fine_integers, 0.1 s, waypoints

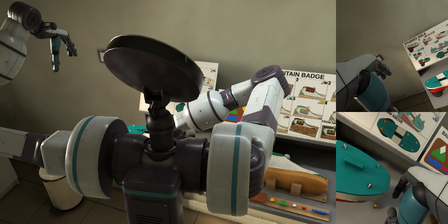R 566 72 149, -2 -3 -100, 93 -38 -1, 14, tips 24 34 133, 26 82 135, 9 55 93. L 454 521 681, 0 0 -100, -100 0 0, 119, tips 21 14 152, 30 -130 154, 6 -130 154. Base. Camera -634 -244 1216, 79 26 -56, 24 -97 -10
56586,7214,14882,26008,17461,-556,1356,2425,3418,13304,2591,8173,13470,885,5454,9306,45389,52108,68104,22191,-22208,34,11900,2136,1353,15193,2992,-12958,15360,576,-13009,15449,0,0,0

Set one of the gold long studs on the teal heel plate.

58734,5471,8782,22773,21886,177,1380,2414,3391,13277,2589,8189,13478,885,5456,9319,45321,52039,68261,22223,-22204,-7,11900,2136,1352,15193,2992,-12958,15360,576,-13009,15449,-5,42,2
